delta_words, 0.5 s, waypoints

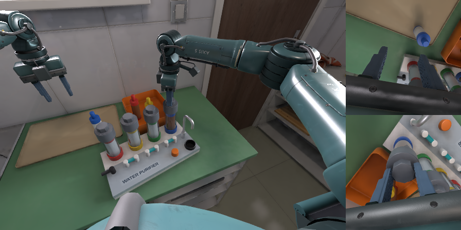R -10 348 462, 0 100 0, -10 0 -100, 36. L -393 295 419, 0 100 0, 85 0 53, 54. Base. Camera 1359, 0 68 73, 100 0 0

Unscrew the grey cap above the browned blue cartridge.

R right 1 ccw 59 close 36 L right 0 tipaway 0 B500500500
